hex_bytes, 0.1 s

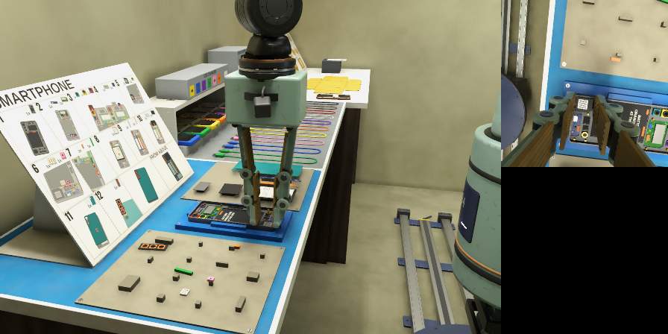R 25 336 689, 0 100 0, -97 0 26, 27. Camera 1181, 0 35 94, 100 1 0

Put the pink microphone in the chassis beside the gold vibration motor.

82480A7DE800800800D81
